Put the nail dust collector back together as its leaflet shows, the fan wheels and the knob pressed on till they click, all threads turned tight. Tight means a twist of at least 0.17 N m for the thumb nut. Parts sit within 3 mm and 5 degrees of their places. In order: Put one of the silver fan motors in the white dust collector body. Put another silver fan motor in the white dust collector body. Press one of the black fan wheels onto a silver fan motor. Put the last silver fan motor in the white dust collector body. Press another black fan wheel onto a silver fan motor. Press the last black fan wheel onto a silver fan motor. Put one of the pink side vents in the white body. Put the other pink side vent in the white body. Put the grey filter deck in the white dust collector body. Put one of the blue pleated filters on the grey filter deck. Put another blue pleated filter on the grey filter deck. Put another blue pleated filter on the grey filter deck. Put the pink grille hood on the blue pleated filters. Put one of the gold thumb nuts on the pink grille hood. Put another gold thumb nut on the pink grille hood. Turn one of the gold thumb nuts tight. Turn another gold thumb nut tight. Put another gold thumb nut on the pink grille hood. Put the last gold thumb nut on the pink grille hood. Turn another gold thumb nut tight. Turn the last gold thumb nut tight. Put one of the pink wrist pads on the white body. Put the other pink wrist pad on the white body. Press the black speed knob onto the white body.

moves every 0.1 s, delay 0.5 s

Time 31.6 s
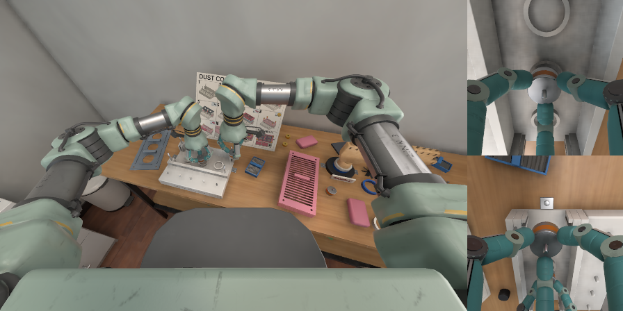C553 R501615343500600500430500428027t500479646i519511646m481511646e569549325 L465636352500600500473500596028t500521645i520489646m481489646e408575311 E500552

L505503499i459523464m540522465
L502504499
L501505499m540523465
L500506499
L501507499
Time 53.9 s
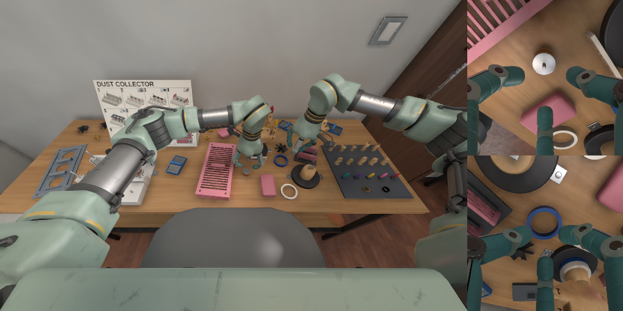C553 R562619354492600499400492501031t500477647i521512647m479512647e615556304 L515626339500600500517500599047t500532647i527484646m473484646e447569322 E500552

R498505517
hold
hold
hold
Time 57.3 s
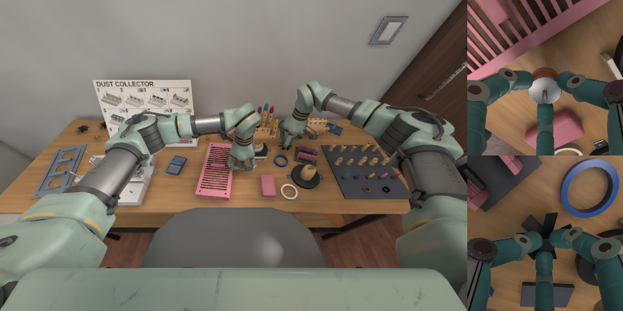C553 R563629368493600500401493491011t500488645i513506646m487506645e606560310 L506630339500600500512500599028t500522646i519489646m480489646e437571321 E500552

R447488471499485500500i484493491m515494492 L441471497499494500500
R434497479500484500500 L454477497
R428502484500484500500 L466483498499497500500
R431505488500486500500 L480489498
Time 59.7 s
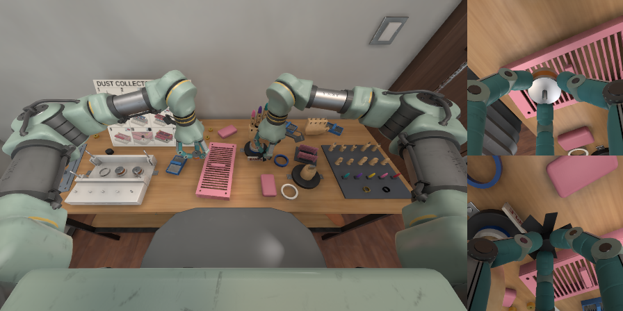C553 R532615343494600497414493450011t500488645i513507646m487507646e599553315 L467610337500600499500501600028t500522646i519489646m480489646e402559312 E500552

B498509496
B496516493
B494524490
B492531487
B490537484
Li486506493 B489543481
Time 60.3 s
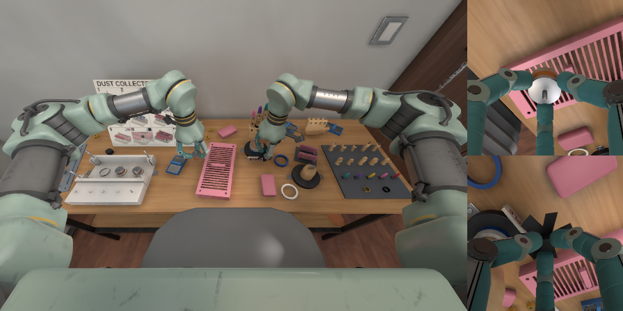C553 R532615343494600497414493450011t500488645i513507646m487507646e598553314 L467610337500600499499501600028t500522646i519489646m480489646e401559311 E500552

Ri483495491m516494491 B488549478
B487554476
L499499499 B486558474
B485563472
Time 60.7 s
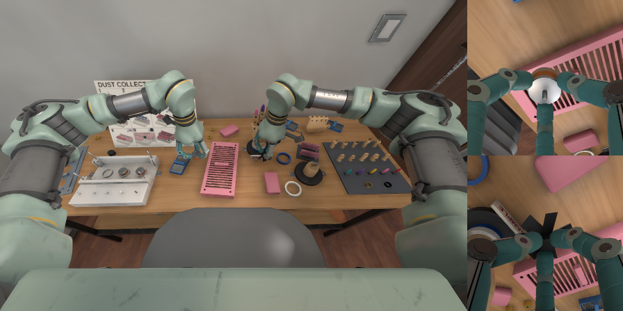C553 R531615343494600497414493450011t500488645i513507646m487507646e596553314 L467610337500600499499501600028t500522646i519489646m480489646e400559311 E500552

B484568470
B483571469
B482574468
B482575467
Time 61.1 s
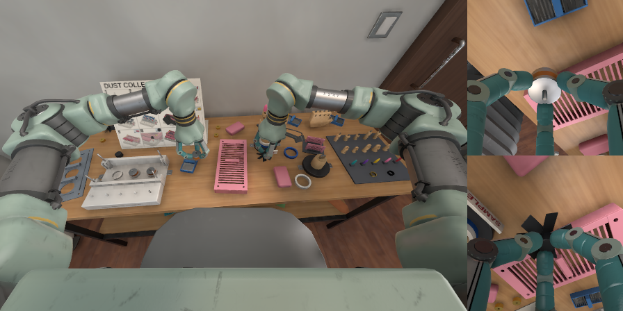C553 R532615343494600497414493450011t500488645i513507646m487507646e596553313 L467610337500600499499501600028t500521646i519489645m480489646e400559311 E500552

B482577466
B482577466
B482578466
B482577466
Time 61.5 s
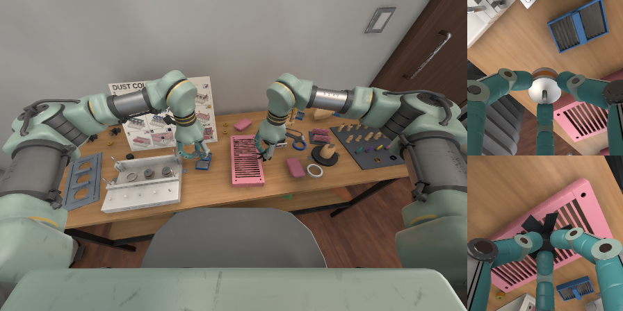C553 R532615343494600497414493450011t500488644i513507646m487507646e596553313 L467610337500600499500501600028t500521646i519489645m480489646e399559312 E500552

B482576467
B482573468
B483571469
B484568470
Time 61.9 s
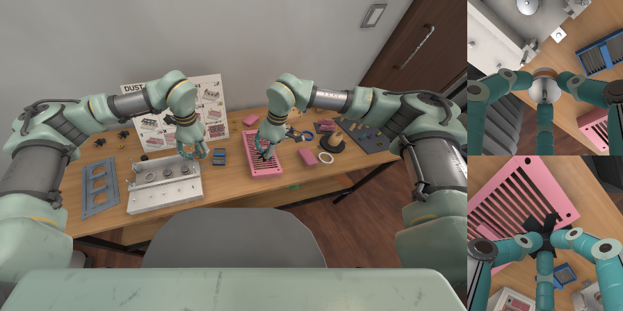C553 R532615343494600497414493450011t500488644i513507646m487507646e596554313 L467610337500600499499501600028t500521646i519489645m480489646e400559312 E500552

B485564471
B485559473
B486555476
R502499499 B488550479
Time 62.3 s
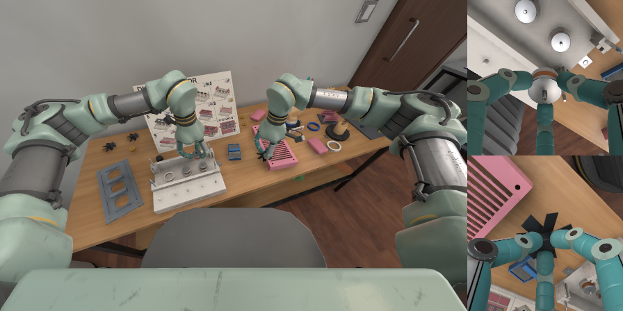C553 R532615343494600497414494450011t500488644i513507646m487507646e597554313 L468610337501600499500501600028t500521646i519489645m480489646e400559312 E500552

B490544481
B491537483
B492530486
Rt500507497m517494491 B494524489
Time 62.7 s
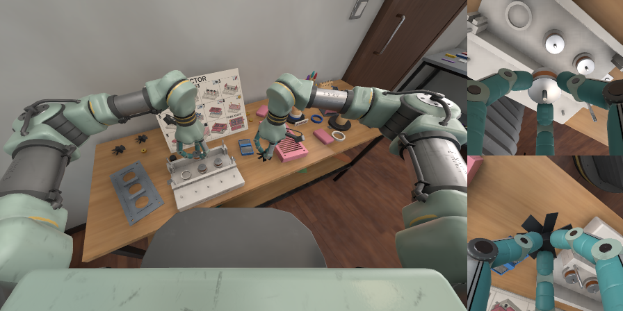C553 R532615343495600497414494450011t500488644i513507646m487507646e597553314 L468611337501600499500501600028t500521646i519489645m480489646e401559312 E500552

B495517493
B497510496
hold
hold
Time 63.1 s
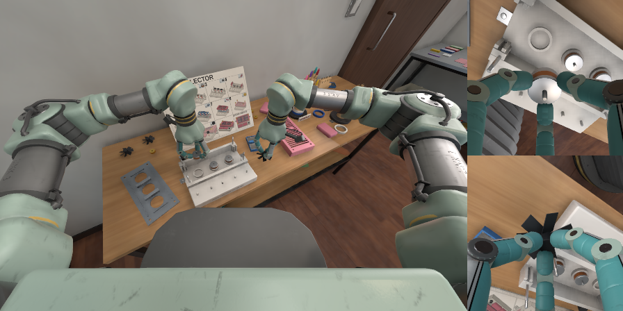C553 R532615344495600497414494450011t500488644i513507646m487507646e599554314 L468611338501600499500501600028t500521646i519489645m480489646e403559312 E500552

hold
hold
hold
hold
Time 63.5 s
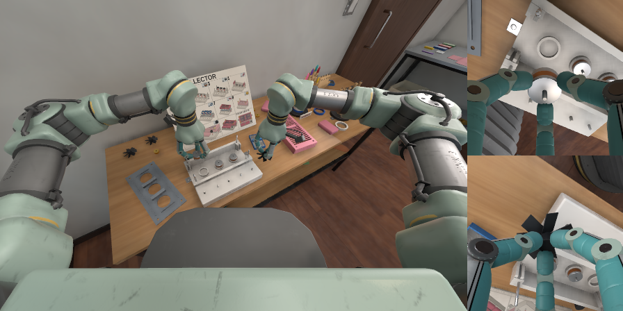C553 R532615343495600497414494450011t500488645i513507646m488507646e600554315 L468610337501600499500501600028t500521646i519489645m480489646e403559312 E500552

L500507499
L501517500
L501533501
L501545501
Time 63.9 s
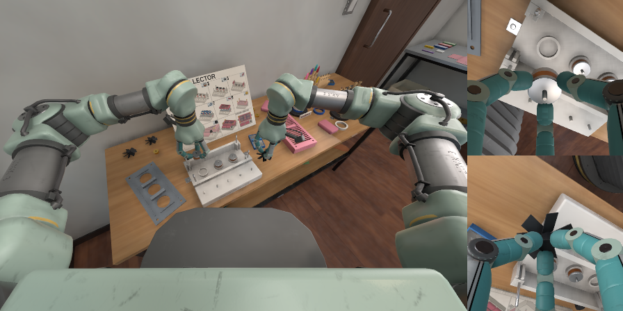C553 R532615343494600496414493450011t500488645i513507646m488507646e598553315 L467611337500600499500501600028t500521646i519489645m480489646e402559311 E500552

L501552501i486505494m515506493
L501552501
L501544501
L501533501501501500500
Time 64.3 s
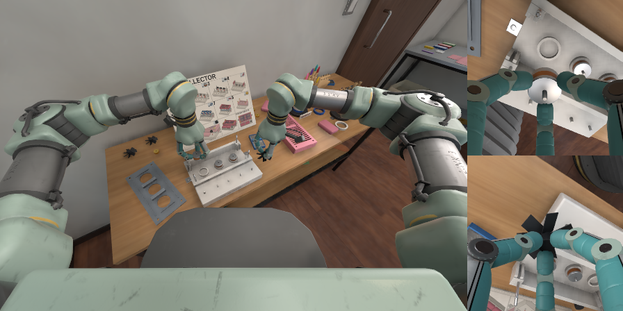C553 R532615343494600497414493450011t500488645i513507646m488507646e599553315 L468613338500600499500501600028t500521646i519489645m480489646e403561311 E500552

L501520500
hold
hold
L500500499
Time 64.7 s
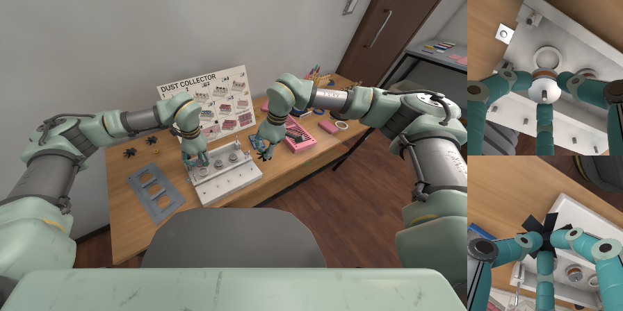C553 R532615343494600497414493450011t500488645i513507646m488507646e599553315 L468628338500600499499501600028t500521646i519489646m481488646e404571310 E500552

hold
hold
L500501500t500481490i474513485m525514484
L501503500t500470481i462520470m537521469
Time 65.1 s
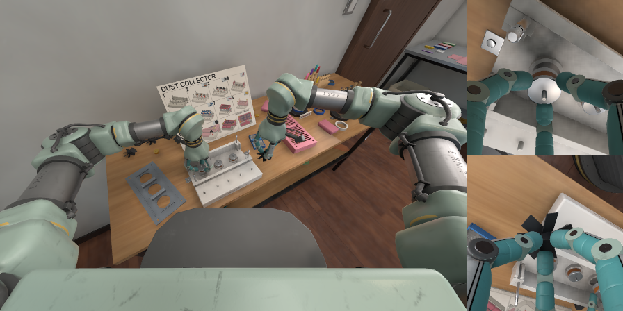C553 R532615343494600497414493450011t500488645i513507646m488507646e599553315 L468635339500600500500500600028t500521646i519489646m481488646e404574309 E500552

L501505500t500467477i459522464m540523463
L501506500t500468478m540523464
L500507500
L500507500t500469480
L500508499
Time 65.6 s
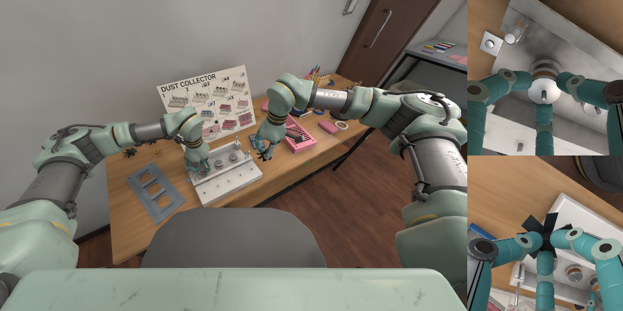C553 R532615343494600497414493450011t500488645i513507646m488507646e599553315 L468636339500600500500500600027t500520645i519489645m481488645e404574309 E500552

L500509499
L500510498
L500513498
L500515499
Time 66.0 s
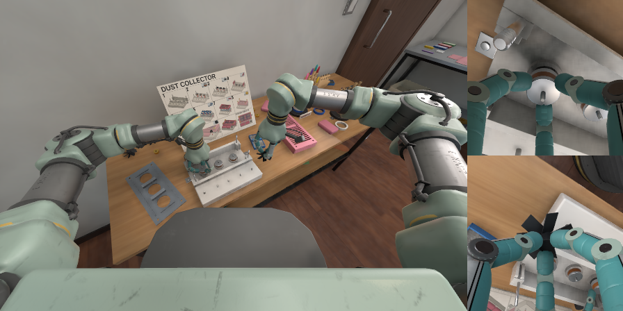C553 R532615343494600497414493450011t500488645i513507646m488507646e599553315 L468638339500600500500500600026t500519644i519488645m481488645e404576309 E500552

L499516499
L499515499
L499513498t500469479i461524465m539524466
hold
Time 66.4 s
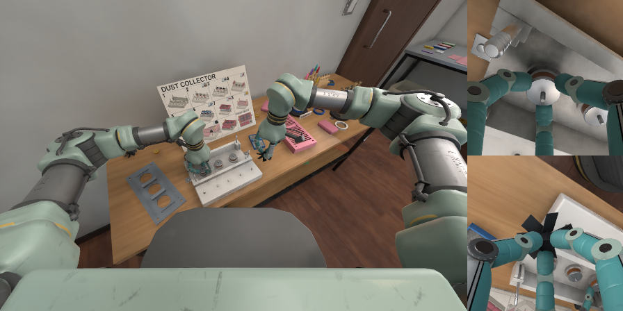C553 R532615344494600497414493450011t500488645i513507646m488507646e599554316 L468640340501600500500500600026t500519644i518488645m481488644e405577309 E500552

hold
L499506498t500476486i468520477m532519478
L499501498t500491496i487508495m512507495
L499500498t500501500i500500501m500500501
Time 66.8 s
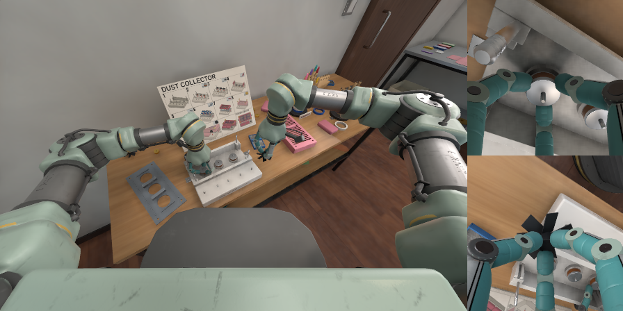C552 R532615344494600497414493450011t500488645i513507646m488507646e598554316 L468641340501600500500500600026t500519644i518488644m481488644e405578310 E500552

Lt500502500i501499500m499499500
Lt500503500i502499500m498499500
hold
Li501499500
hold
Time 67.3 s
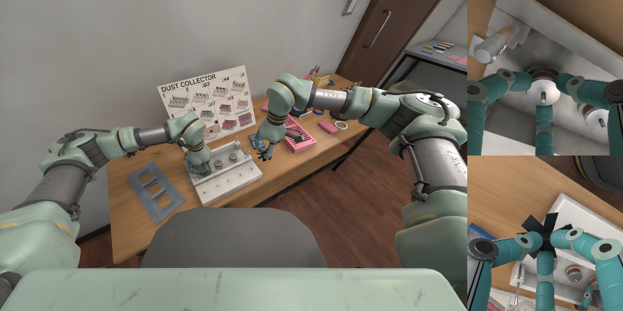C553 R532615344494600497414493450011t500488645i513507646m488507646e598554316 L468640340500600500500500600028t500520644i519488645m480488645e405577309 E500552

L500497499
L500489499500499500500
L500479499500497500500t500501502i500502501m500501501
L500463499500493500500m501501501
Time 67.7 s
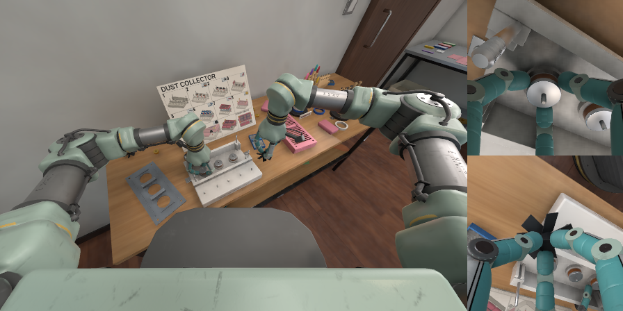C553 R532615343494600497414493450011t500488645i513507646m488507646e599553315 L468641339500600500500500600034t500523644i521486645m478487645e405577309 E500552

L498450500500488500500t500503501i501500501m499500501
L492440502500483500500t500487495i483510492m516510492
L483436504500480500500t500499501i499501501m501501501
L468445508500477501500t500491497i489507495m511507495
L454458512500476500500t500506503i507496504m493496504
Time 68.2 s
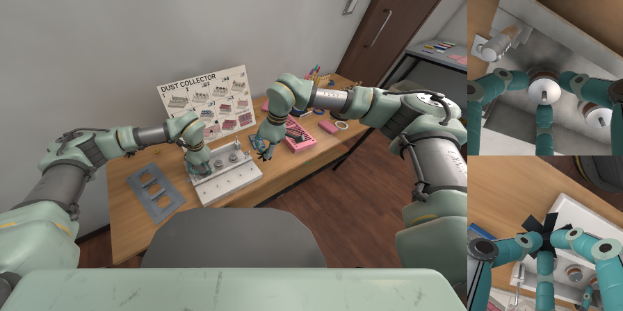C553 R532615343494600497414493450011t500488645i513507646m488507646e599553315 L468638339500600500499500600034t500524645i522487646m478487645e404575309 E500552

L440477516500474500500e466488479
L431492519500472500500e464499474
L425503520500471500500
L423509521500470501500
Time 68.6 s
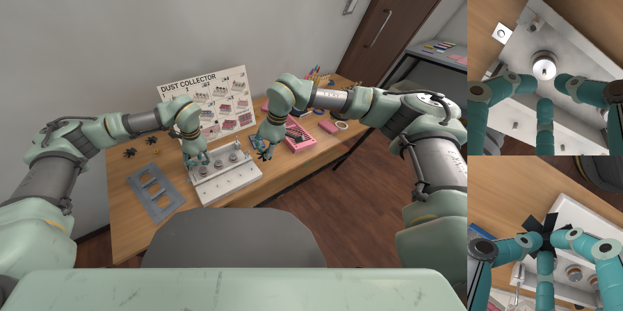C553 R532615343494600497414493450011t500488645i513507646m488507646e599553315 L466622340500600500483500598020t500519645i515491644m485491644e401565310 E500552

L422512521500469501500
L423512521500469501500
L423513521500469500500
L423512521500469500500
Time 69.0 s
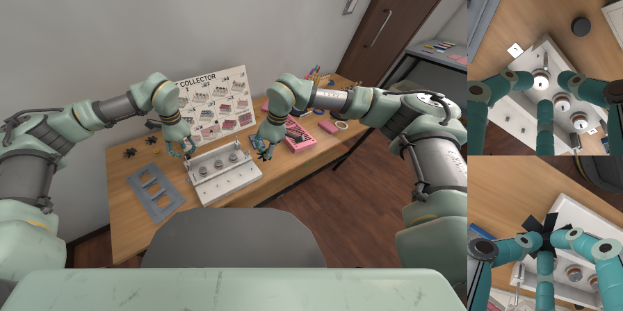C553 R532615343494600497414493450011t500488645i513507646m488507646e599553315 L449614345500600500457500590030t500523647i520489647m480489646e390562303 E500552

L423512521501470500500
L423512521501470501500
L423512521501472501500
L425512521500473501500
